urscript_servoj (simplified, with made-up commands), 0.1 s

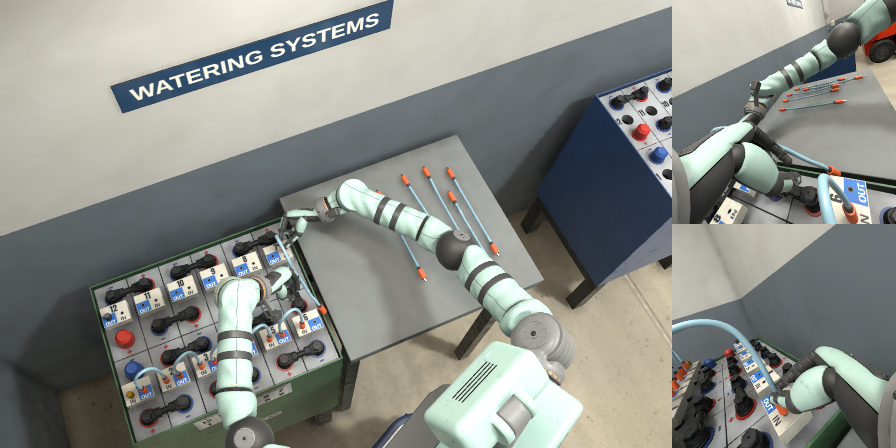R joints 66 35 -40 42 140 -60 13, 677 -119 930, -21 87 -45, 98 22 -3, 0, tips 12 32 105, 14 47 106, 6 38 53. L joints 89 31 -68 58 143 -74 -9, 559 -33 977, -33 -18 -93, -31 95 -7, 5, tips 12 -27 104, 13 -52 105, 6 -37 63. Torso joints 230. Base. Camera 162 314 2394, 28 -34 -90, -75 -66 2
right: servoj([1.1506, 0.6069, -0.7063, 0.7361, 2.4426, -1.0525, 0.2328])
right: rq_move(255)
right: set_thumb([0.012, 0.032, 0.105])
right: set_index([0.014, 0.047, 0.106])
right: set_middle([0.006, 0.038, 0.053])
left: servoj([1.5505, 0.5336, -1.1892, 1.0189, 2.5009, -1.2993, -0.1506])
left: rq_move(240)
left: set_thumb([0.012, -0.027, 0.104])
left: set_index([0.013, -0.052, 0.105])
left: set_middle([0.006, -0.037, 0.063])
set_torso([0.230])
set_base([0.000, 0.000, 0.0000])

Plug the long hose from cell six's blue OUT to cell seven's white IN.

right: servoj([1.1424, 0.5999, -0.7035, 0.7276, 2.4403, -1.0530, 0.2183])
right: set_thumb([0.020, 0.076, 0.073])
right: set_index([0.025, 0.004, 0.070])
left: servoj([1.5522, 0.5294, -1.1887, 1.0095, 2.5039, -1.3040, -0.1524])
left: set_index([0.013, -0.051, 0.105])
set_base([0.000, 0.000, 0.0004])
